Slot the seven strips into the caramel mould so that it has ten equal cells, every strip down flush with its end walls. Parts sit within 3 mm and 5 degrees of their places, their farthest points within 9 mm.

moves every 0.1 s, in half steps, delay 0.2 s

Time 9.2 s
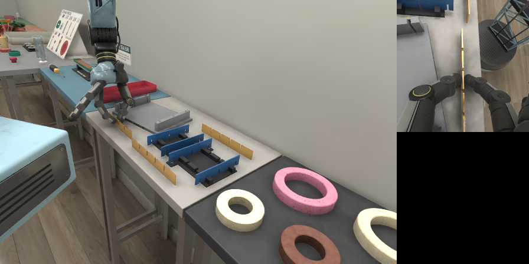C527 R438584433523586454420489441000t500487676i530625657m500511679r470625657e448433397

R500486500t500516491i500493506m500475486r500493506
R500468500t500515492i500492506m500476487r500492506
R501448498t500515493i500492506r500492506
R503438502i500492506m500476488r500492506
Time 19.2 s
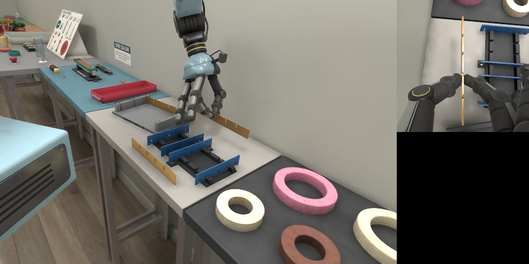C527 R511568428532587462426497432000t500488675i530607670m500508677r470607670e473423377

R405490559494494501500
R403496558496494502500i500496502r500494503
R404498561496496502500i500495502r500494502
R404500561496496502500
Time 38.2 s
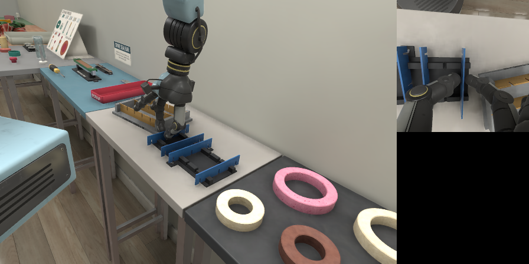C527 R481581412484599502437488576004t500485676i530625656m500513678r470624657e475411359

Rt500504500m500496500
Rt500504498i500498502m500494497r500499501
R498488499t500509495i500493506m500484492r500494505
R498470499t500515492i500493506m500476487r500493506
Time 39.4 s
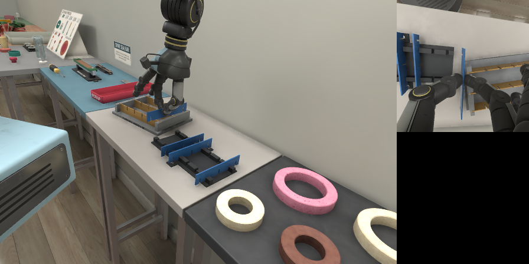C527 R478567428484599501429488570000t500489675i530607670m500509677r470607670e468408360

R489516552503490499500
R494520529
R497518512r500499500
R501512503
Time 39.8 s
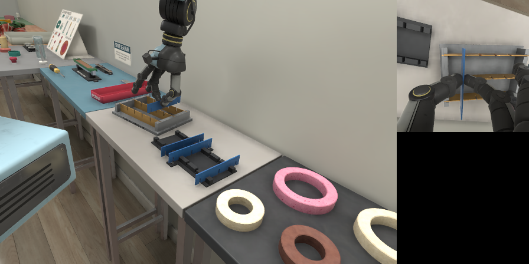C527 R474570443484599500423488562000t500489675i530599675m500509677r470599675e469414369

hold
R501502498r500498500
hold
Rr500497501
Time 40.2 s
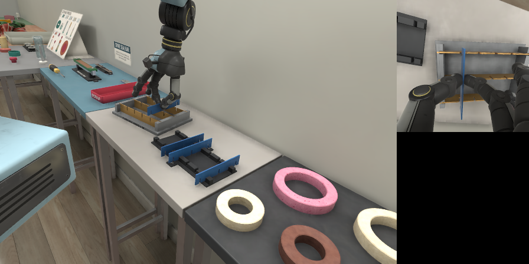C527 R474572444484599501423487562000t500489675i530598675m500509677r470597675e469415369

hold
R499502497
R498506496500498500500
R498510496
R498512499
R500512500
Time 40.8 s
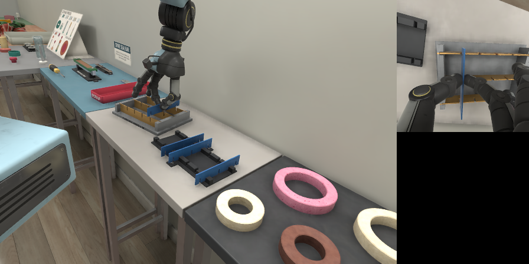C527 R474573443484599501422487562000t500489675i530598675m500509677r470594676e470415370

R500512500502500501500
R501512498
R501512498
R500512500
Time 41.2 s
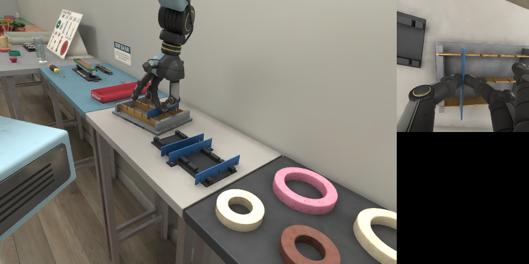C527 R474575443484599502422486562000t500489675i530598675m500509677r470594676e471416371

R500510500502500501500
R500510500
R501512498
R500512500501500503500
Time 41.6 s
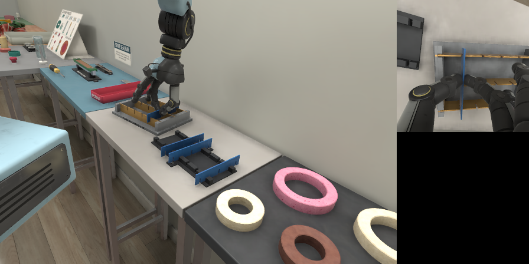C527 R474578443484599502422486562000t500489675i530598675m500509677r470594676e472418372

R500512500
R501512498
R500508500
hold
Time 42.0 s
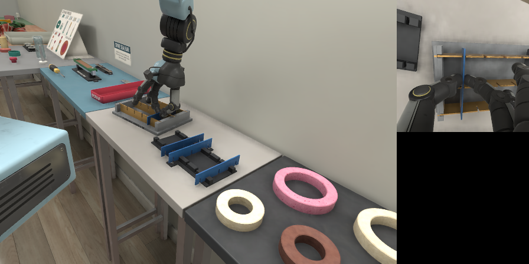C527 R474580443482598503423484562000t500489675i530598675m500509677r470594676e474419373

hold
Rt500510495m500483492
Rt500503499m500495498
Rt500499500m500501500
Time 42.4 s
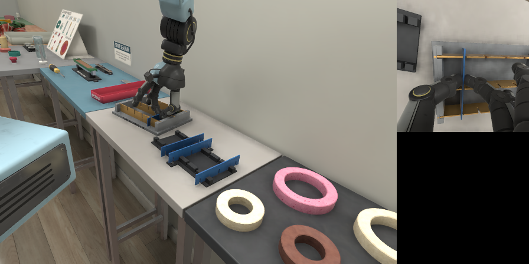C527 R474581443482598503423484562000t500489675i530598675m500509677r470594676e474420373

hold
Rt500499500
Rt500499500m500500499
Rt500497500m500502500
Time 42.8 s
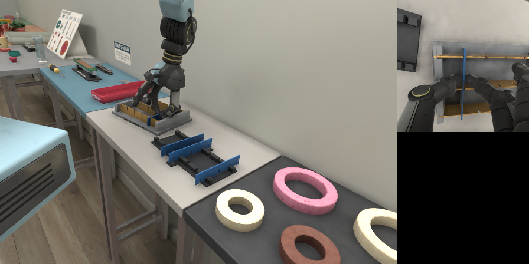C527 R474581443482598503423484562001t500487675i530598675m500511678r470594676e474420373

R500490500t500496500m500503500
R500474500
R502458492i500508496r500509496
R506452483500502500500i500515491m500502500r500519490
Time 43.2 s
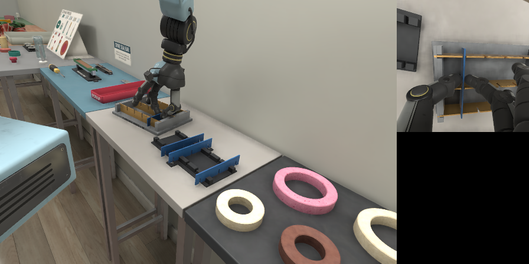C527 R474579443482598503423484561006t500484675i530598675m500514677r470594676e474418371

R516454458500506500500t500499500i500519488r500520489
R529466426497510501500t500499501i500515489m500501501r500516489
R540478405497512501500i500511492r500511491
R545488396497514501500i500508493r500505496
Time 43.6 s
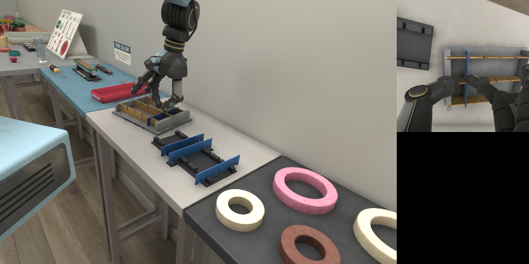C527 R477570434483598503425485565009t500483675i530616664m500515678r470616664e472411362

R544496393498514499500t500499500r500506495
R544504393496514500500i500503497
R539510406496512500500i500505496r500505496
R533516424496510500500r500505496
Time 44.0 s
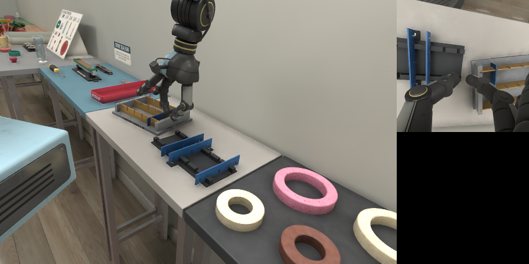C527 R487568412483599504432486572010t500482676i530621660m500516678r470619662e474405349

R522518445498508499500i500503497r500505496
R514520466498504499500
R507518485m500501500r500502498
R502514497
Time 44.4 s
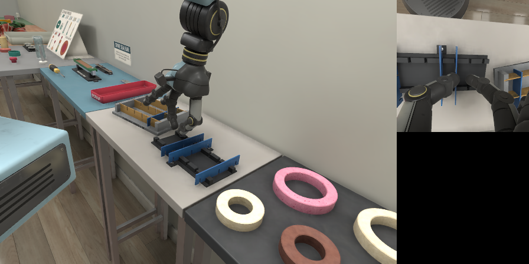C527 R492572400484599504436487576010t500482676i530625657m500516678r470623658e477404344

R500508500
hold
hold
hold
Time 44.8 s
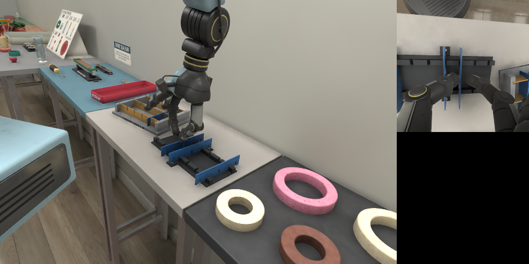C527 R493574399484599503436487576011t500482676i530625657m500516678r470625657e478405345

R500512500
R500524500500502500500
R500530500
R500528500t500502500m500498500
R500520500t500505500m500494500
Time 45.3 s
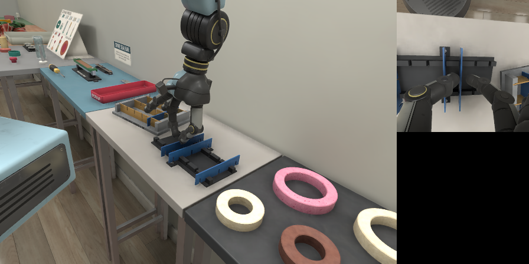C527 R493577400484599503437487576011t500482676i530625657m500516678r470625657e480407348

R500512500
R500506500t500505500m500494500
Rt500505500m500494500
Rt500502500
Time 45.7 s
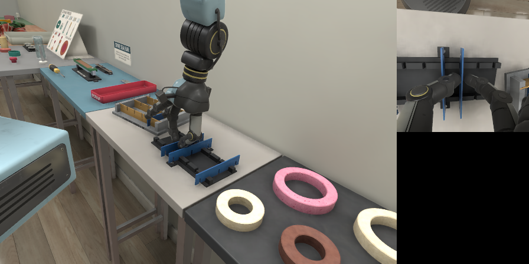C527 R493581400484599503437487577003t500485676i530625657m500512678r470625657e482409350

Rt500505497i500498502m500490495r500497502
R500498500t500511494i500493506m500481489r500493506
R500484500t500517491m500474485r500493506
R500466500t500516492i500492506m500476487r500492506
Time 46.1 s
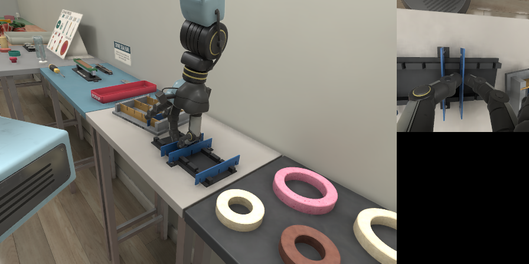C527 R493581400484599503437487577000t500487676i530624658m500509678r470623658e482409350

R498450503t500516493i500492506r500492506
R493442512500498500500i500492506r500492506
R479448539500494500500i500492505r500492505
R463460569500492500500i500492505r500492505
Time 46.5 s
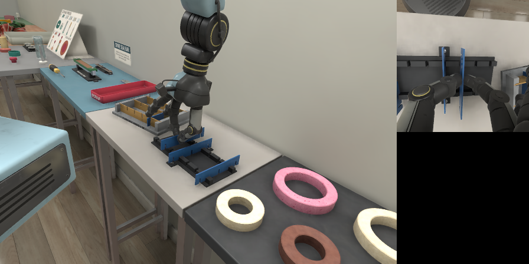C527 R492573400484599503437487576000t500488675i530614665m500508678r470613666e476404345

R453474591500490500500i500492505r500492505
R450484601500490500500i500492505r500492505
R449492602500488500500i500492504r500492504e478518559
R446498603500488500500
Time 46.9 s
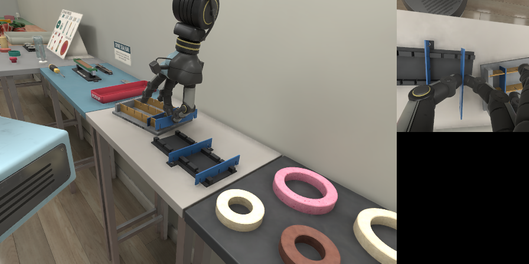C527 R484566415484599502432488572000t500488675i530604672m500508678r470604672e470404351

R446504603501488498500
R449508598503488499500i500496502r500497501
R458514584503490499500
R466518566502494501500
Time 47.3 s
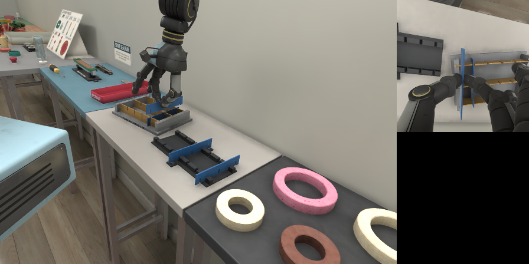C527 R473566436485599501426488566000t500488675i530597675m500508678r470597675e466410364

R478520543502496501500
R488520523
R495516509
R499510502
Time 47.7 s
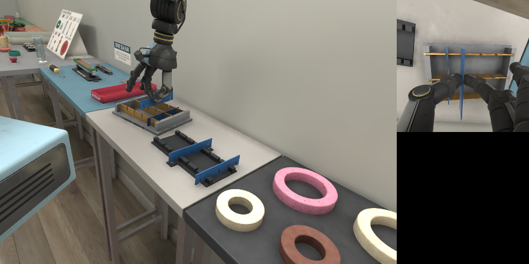C527 R467570449484599500423488563000t500488675i530594677m500508678r470595676e466415372

hold
R501502498
hold
hold
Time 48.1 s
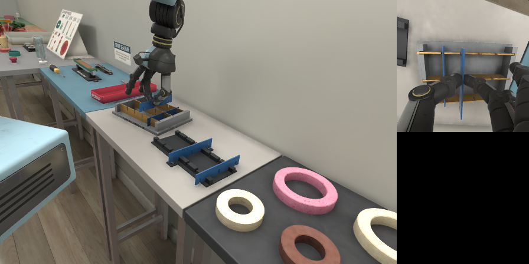C527 R466572449484599501423487563000t500488675i530594677m500508678r470595676e466416373

R501502498
R498506499502498501500
R498510499503498502500
R500512500502500504500
R500512500
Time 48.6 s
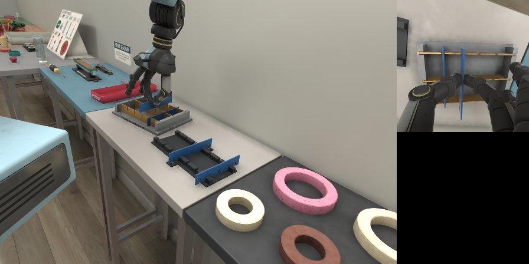C527 R466573449484599501423486562000t500488675i530594677m500508678r470595676e467416373

R500512500502500501500
R500510500
R500510500502500501500
R500512500
